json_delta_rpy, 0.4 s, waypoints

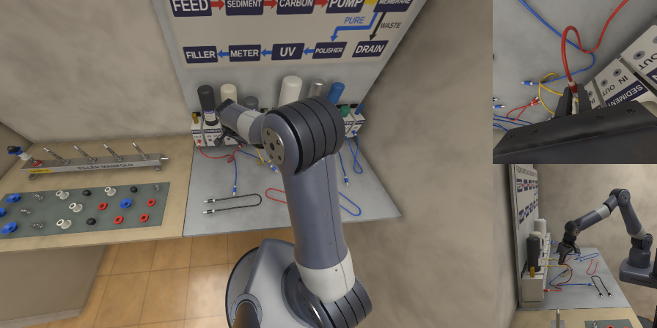R 466 401 133, 33 -5 -94, 15 99 0, 13. Base. Head 23 54. Camera 8 184 678, 54 23 -81, 39 -92 0

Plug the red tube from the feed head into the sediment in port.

{"arm": {"position": {"x": -2.4, "y": 64.5, "z": -26.1}, "rotation": {"roll": -0.7, "pitch": -5.1, "yaw": 31.3}, "grip": 0.00}, "head": {"pan": -0.2, "tilt": -0.1}}
